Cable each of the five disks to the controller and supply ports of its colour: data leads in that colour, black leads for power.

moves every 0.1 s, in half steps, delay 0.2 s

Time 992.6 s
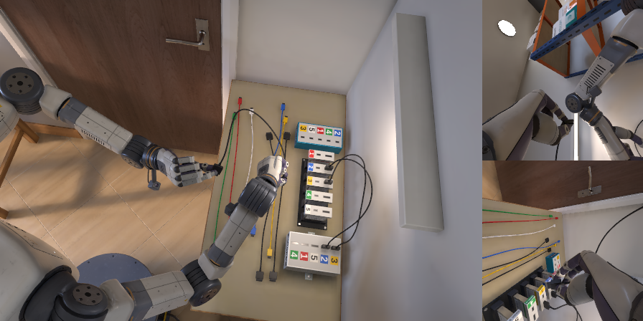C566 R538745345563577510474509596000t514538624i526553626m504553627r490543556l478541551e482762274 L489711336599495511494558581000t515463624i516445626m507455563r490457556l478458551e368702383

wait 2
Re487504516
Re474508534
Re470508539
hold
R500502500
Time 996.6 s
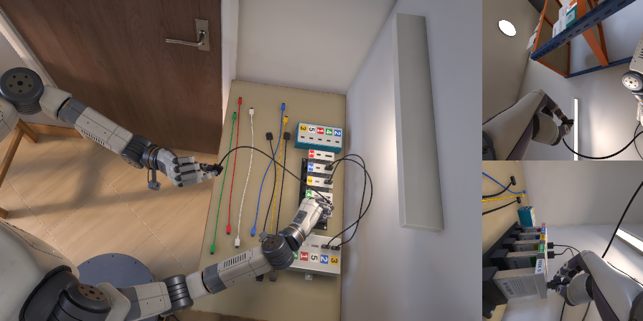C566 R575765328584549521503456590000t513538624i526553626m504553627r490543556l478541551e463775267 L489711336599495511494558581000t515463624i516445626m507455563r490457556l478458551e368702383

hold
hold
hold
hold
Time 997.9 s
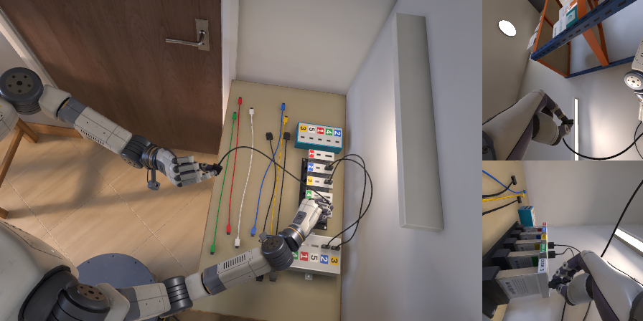C566 R575766328585548522503455589000t512541623i529553626m506556627r490543556l478541551e463776266 L489711336599495511494558581000t515463624i516445626m507455563r490457556l478458551e368703383

R503570490
R505570490
R505570492
hold
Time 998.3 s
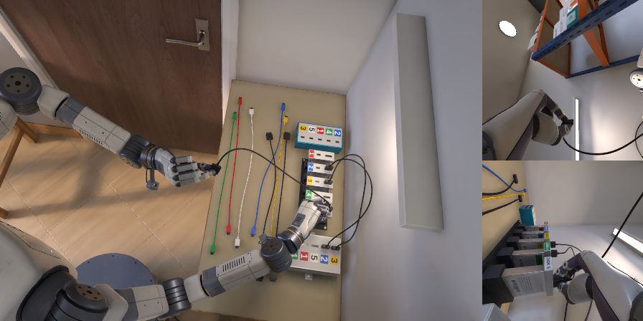C566 R575769327586545522502453588000t512545622i529556627m506559628r490543556l478542551e463776264 L488711336599494511494558581000t515463624i516445626m507455563r490457556l478458551e368702383

hold
R506564498
R504548500
R503532503
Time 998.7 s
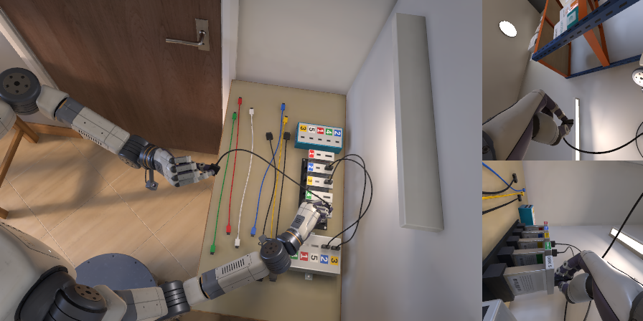C566 R575769327587544523502452588000t512546621i529557627m505560628r490543556l478542551e463777263 L488711336599494511495558581000t515463624i516445626m507455563r490457556l478458551e368703383

R504518505
R502510506492500507500
R501506504
R501504504e499496513
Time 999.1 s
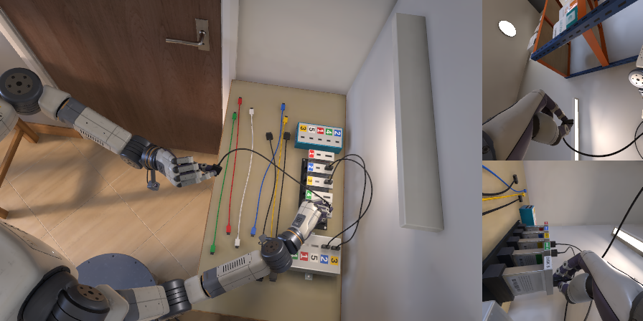C566 R575768327585548521503454589000t512545622i529556627m506558628r490543556l478541551e463776265 L489711336599495511494558581000t515463624i516445626m507455563r490457556l478458551e368703383

R501504502
R501504502
hold
hold
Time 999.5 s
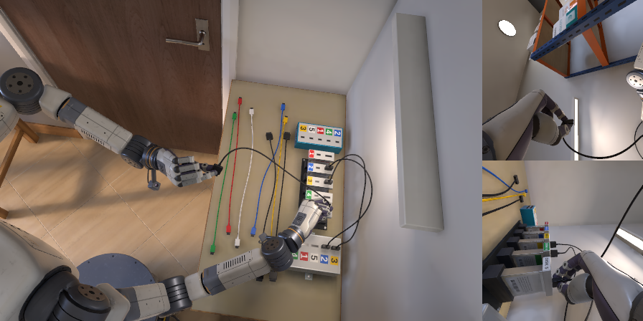C566 R575768328585549521504456590000t512544622i529555626m506557628r490543556l478542551e462776266 L489711336599495511494558581000t515463624i516445626m507455563r490457556l478458551e368702384

hold
R500500500t506526487i491481492m498477488 Lt504475489i505526487
R500496500500500500500t506524488i491482492m498478488 Lt504474489i505527487
R500498500t506524489i490483493m498478489
R498502501t505524489m498479489
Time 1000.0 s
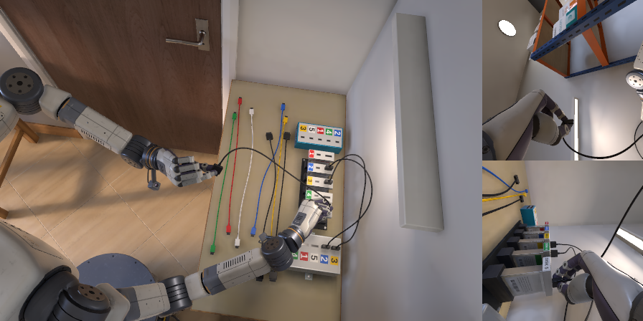C566 R575768328585549521504456590000t513543622i530555626m507557628r490543556l478542551e462776266 L489711336599495511494558581000t515463624i516445626m507455563r490457556l478458551e368702384

Rt504516493i495488495m498486492r500499502l500499501
Rt503500499i500500498m500499496r500499503l501499503
Rt503489501i501510500m501508497r500498508l501498507 L500500500
Rt503487502i499509499m501509498r500499505l501499505
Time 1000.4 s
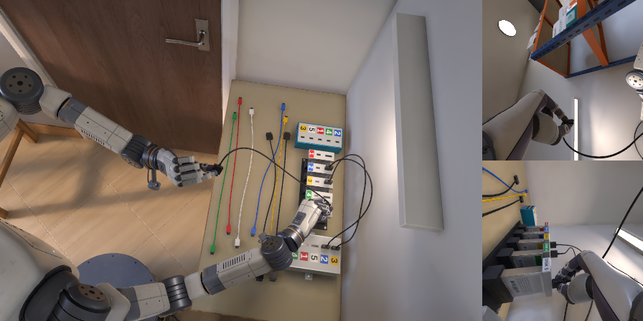C566 R575768328585549521504456590000t512542623i524556627m505556628r490543557l478541551e462776266 L489711336599495511494558581000t515462624i517445626m507455563r490457556l478458551e368702384

Rt502486502i499507499m500509499
Rt501494500i500502499r500500502l500500502
Rt500499500m500501500
R497500499i500499500m500498500r500500502l500500502
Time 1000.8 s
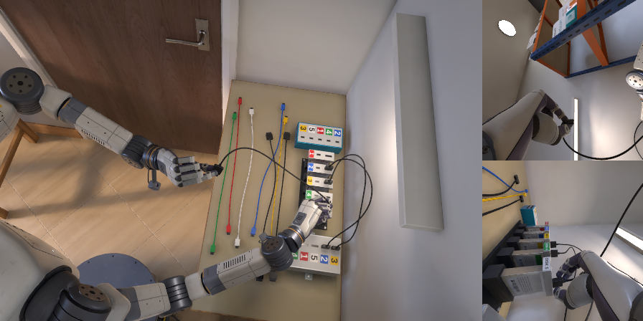C566 R575768328585549521504456590023t515528625i523565625m506566625r490541563l479539557e462776266 L489711336599495511494558581000t515462624i517445626m507455563r490457556l478458551e368702384

R484496498
R466488494r500499501e476512488
R442480488r500499501l501500501e465520466
R426476480e461522444 L498500501
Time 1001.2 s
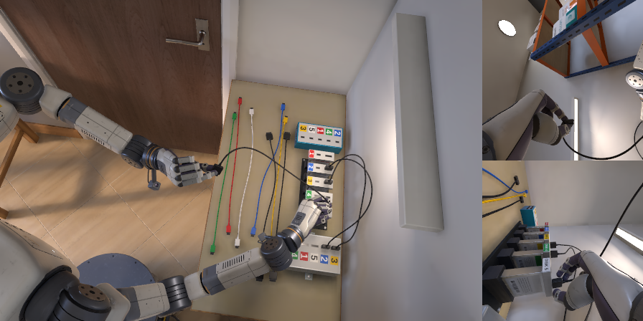C566 R573767328585549521504456590022t515528624i524565625m506565625r490541565l478539559e460777266 L489711336599495511494558581000t515462624i517445626m507455563r490457556l478458551e368702384

R413474459e455522419 L502508506504498499500
R407470444498500501500e457516405 L507518517507494497500
R398464464493494505500e463510426 L512536532515488494500
R396460502487490510500t500496500i500505500m500505500e482504464 L516550547522482491500
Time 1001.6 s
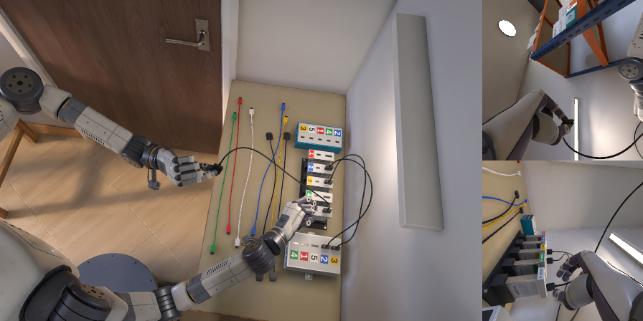C566 R557762322585549520504456590021t515528624i524565625m506565625r490540566l479539560e451782251 L490712337599494512494557582000t515462624i517445626m507455563r490457556l478458551e368703383

R396462541482486514500 L518564564532476488500
R402464564478486515500e527494524 L519568572539474485500
R409460574478482515500e548486535 L519566570545472483500
R413458575480480514500e556482549 L516558563548474481500
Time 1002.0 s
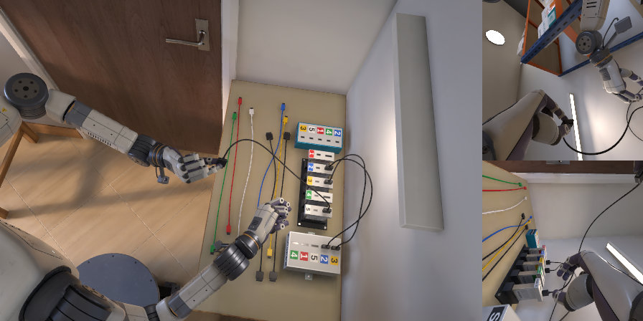C566 R536755324580556521500465594029t515525625i524569625m506569625r490540566l479539560e450782249 L493722347596484523486542590000t515462624i517445626m507455563r490457556l478458551e370710382

R416452571485476517500e555478564 L512550553550476480500
R418444566489472517500e555474571 L509540550552476480500
R423434560494464517500e556466573 L507534545554478479500
R430430551499460520500e551462570 L504526539554480479500
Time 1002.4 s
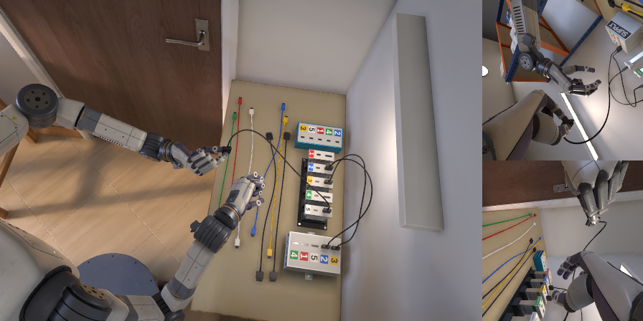C566 R518747339570567524489476597030t515525624i524570625m506570625r490540566l479539560e461778260 L495732360587462530474513596000t515462624i517445626m507455563r490457556l478458551e373717379

R439424541504456520500e548460567 L502518533555482481500
R445424534508454521500e542458565 L500514528555484481500
R451426534512452521500e533460562 L498508527555484481500e503526490
R457434538512454521500e523462560 L496502523551486482500e497530493
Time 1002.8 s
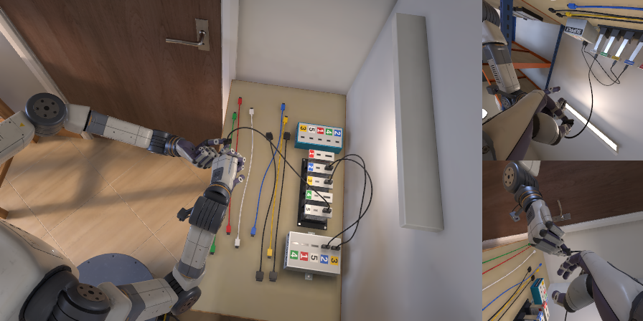C566 R504733349552575541466474590030t515525624i524570625m506570625r490540566l479539560e471770274 L496736367576439521460482590000t515462624i517445626m507455563r490457556l478458551e376721376

R465454543511460517500e512468553 L495500519545488484500e496520495
R473476547510468513500 L494498513540492487500
R486500542506480510500 L497496508531494490500
R498514533504490505500 L498496505521496494500
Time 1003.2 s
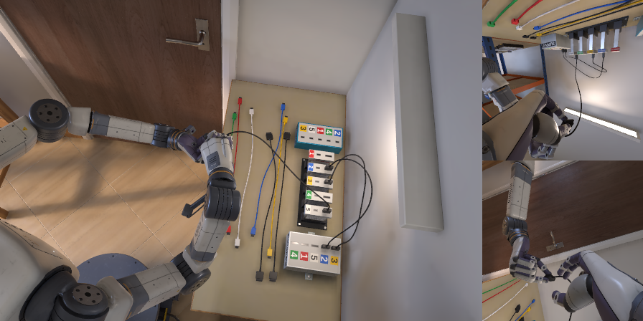C566 R495721358528576559445462575030t515525624i524570625m506570625r490540566l479539560e474763285 L495736371566425504449459576000t515462624i517445626m507455563r490457556l478458551e376725375

R503516518501496502500 L499498503512496498500
Lt505474489
hold
L500498500
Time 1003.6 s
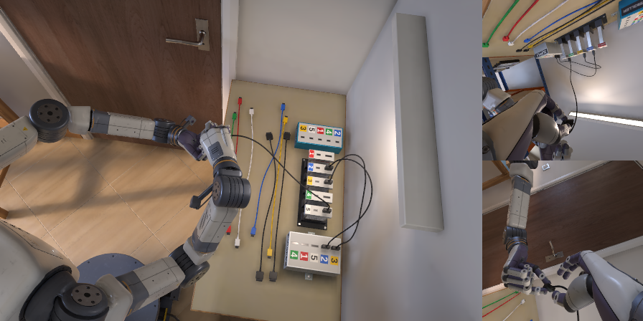C566 R494723364520576562441458570030t515525624i524570625m506570625r490540566l479539560e473763286 L494736371563423496445451568000t515462624i517445626m507455563r490457556l478458551e376724375

hold
hold
hold
R503510507501498502500
R506520515501496504500
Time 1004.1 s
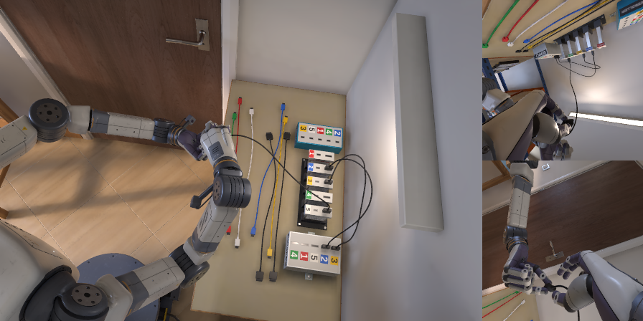C566 R494723364520575562441458570030t515525624i524570625m506570625r490540566l479539560e473763286 L494735371563423496445451568000t516462624i517445626m507455563r490457556l478458551e376724375

R508528521501496504500
R509530522501496502500t500506500i500496500m500495500
R505526519
R503518514500498500500i500496500m500495500
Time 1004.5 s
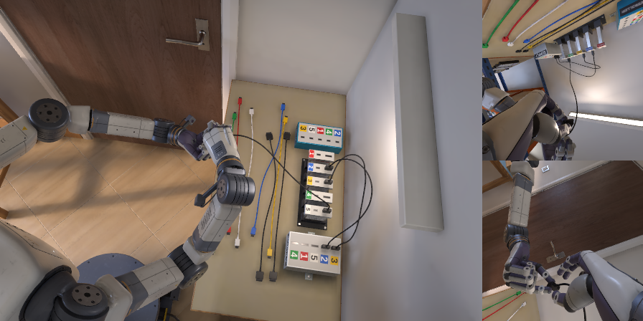C566 R495728367517575563440457568028t515525625i524569625m506569625r490540566l479539560e471764286 L494735371563423496445451568000t516462624i517445626m507455563r490457556l478458551e376724375

R503510507t500501500i500501500m500499500
Rt500508498i500497499m500497499r500500499l500500499
Rt500501500i500497500m500499500r500500501l500499500 L500500500
Rt500507498i500497500m500497499r500500499l500500499
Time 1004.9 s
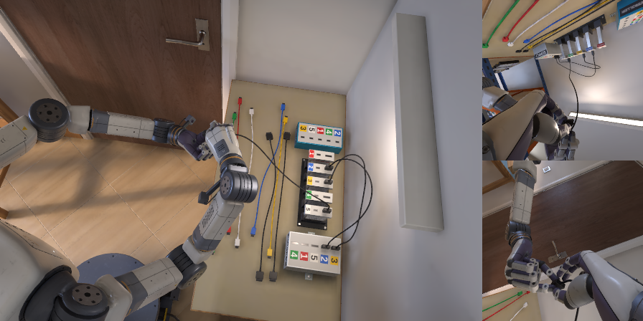C566 R496730369516576563440457567019t515531624i524566625m506564625r490540566l479539560e471765286 L494735371563423496445451568000t516462624i517445626m507455563r490457556l478458551e376724375

Rt500502501i500498501m500497501r500500501l500500501
Rt500503500i500496500m500496500
Rt500502501i500495500m500496501
Rt500505500i500494500m500495500
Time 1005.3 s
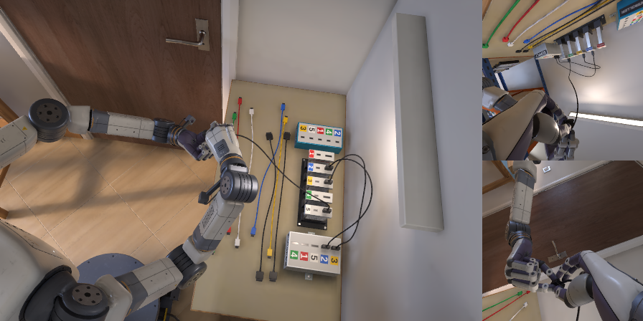C566 R496730369517575563440457567012t515534624i524563626m506560625r490540566l478539560e471765285 L494735372563423496445451568000t516462624i517445626m507455563r490457556l478458551e376724375

Ri500494500m500495500
Rt500506499i500493499m500495499
Rt500501499i499491499m500500499 Lt504475489i505528486
Ri499491499
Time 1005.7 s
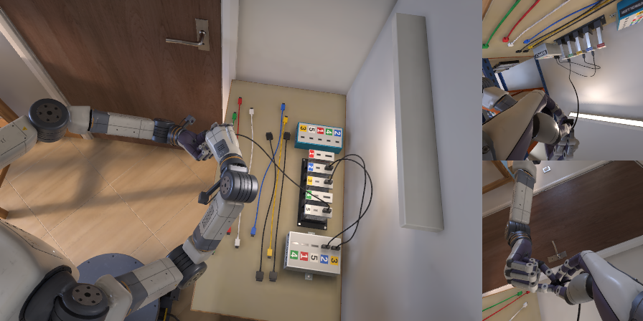C566 R496730369517575564440457567008t515535625i525560627m506556626r490540566l478539560e471765286 L494736371563423496445451568000t517462624i517445626m507455563r490457556l478458551e376724375

Ri499490498
Ri499489497
Rt501511497i497490497m500496499r500500499l501500499
Rt502521492i495486494m499491496r500500497l501500497
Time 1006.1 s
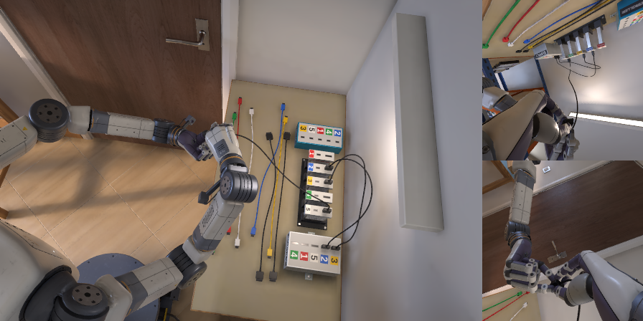C566 R495730369516575564440457567007t515534625i526556627m506557625r490540566l478539560e471765286 L494736371563423496445451568000t517462624i516444626m507455563r490457556l478458551e376724375

Rt503529488i494483492m499488494
Ri495482492r500500497l501500497 Lt502475489
Rr500500497l501500497
hold
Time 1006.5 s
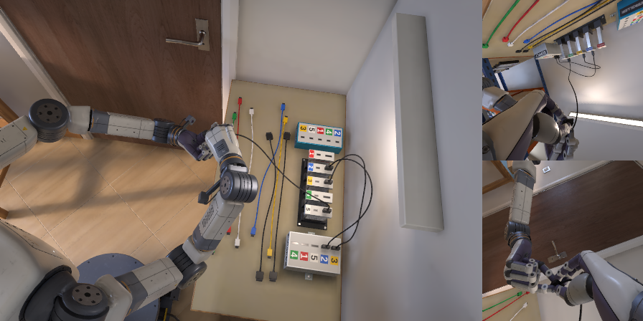C566 R495730369516575564440456567003t514537624i526555627m506555624r490540563l479539557e471765286 L494736371563423496445451568000t517462624i516445626m507455563r490457556l478458551e376724375

R500504500i492484493r500500497l500500498
Rr500500497l500500498
hold
Ri496482492r500501497l500501498
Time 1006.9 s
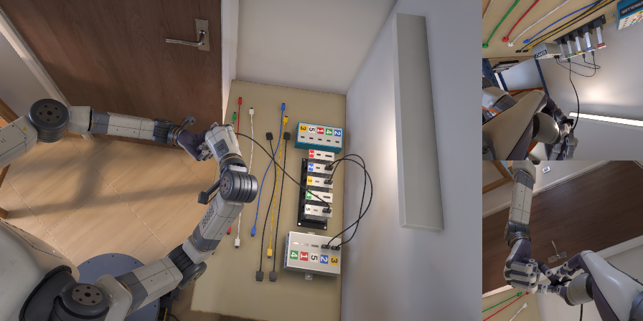C566 R495730369516575564440456567003t513537624i524555627m506555625r490540560l479539554e471765286 L494736372563423496445452568000t517462624i516444626m507455563r490457556l478458551e376724375

hold
Lt501476489
Ri497482493r500501499l500501499
Lt500487495i503515494
Lt500500501i500501500
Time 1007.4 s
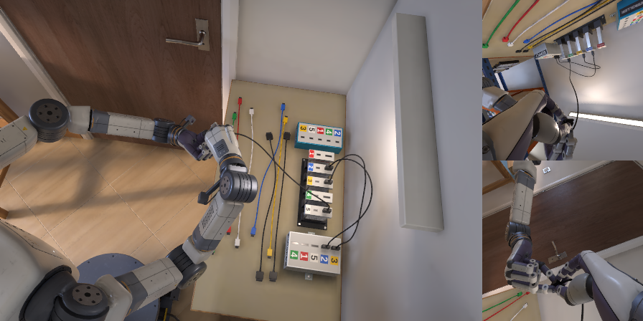C566 R495730369516575564440456567003t513537624i523555627m506555625r490541557l479540552e471765286 L494735372563423496445451568000t517462624i516445626m507455563r490457556l478458551e376724375

Rr499501499l500501499 Lt500502500i500498500
Lt500504500i499496500
Rr500502499 Lt498510500i498490499m500500502r500501502l500501501
Lt496511500i498490499m500500504r500502506l501502505
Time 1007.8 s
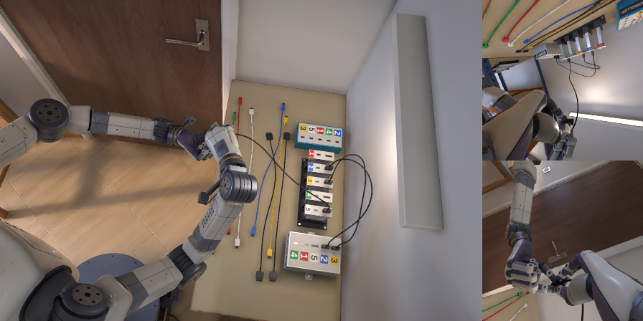C566 R495730369516575564440457567003t513537624i522555627m506555624r490542556l478542551e471765285 L494735372563423496445452568000t519463624i516443626m507455563r490457556l478458551e376724375

Rt503527489r500501500 Lt496511500i498490499m500501504r500501504l500501503
Lt498503500i499491500m500501507r500501503l501502505
R502496495501502497500 L500502500t500498500i500499500r500501505l500501504
R509486484500508494500 L496506501i500503500m500499504
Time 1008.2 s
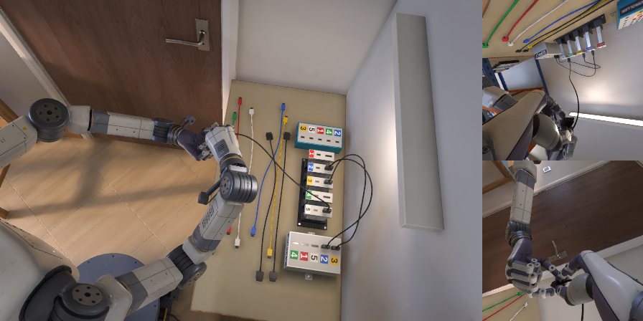C566 R495730369517576563440457567003t513537624i522555627m506555624r490543556l478542551e471765285 L494735371563423496445452568016t515475624i515432625m507456568r490459560l478460555e376724375

R520486475501516487500 L494510500m500500502r500500504
R533494474500526478500t504527488i499484493e499510481 L489512500t500499500i500503500m500500502l501500501
R545508478502534471500 L487514501l501500501
R556518483501542465500i498487494 L486518501m499500502
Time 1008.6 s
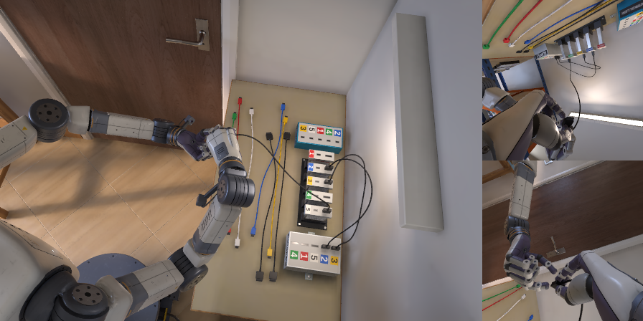C566 R500729365530573561444462573003t512536624i523554626m506555624r490543556l478542551e472766283 L493737371563423496445451568011t515471624i515434625m507456573r490460565l478461559e375725375

R561528487502546461500i497492497m499487493 L486520501
R564532488501546459500 L486518501
R569536484498548462500t507527488i495485494m498487494e464528473 L486518501
R575540477494550468500e462524485 L483520500
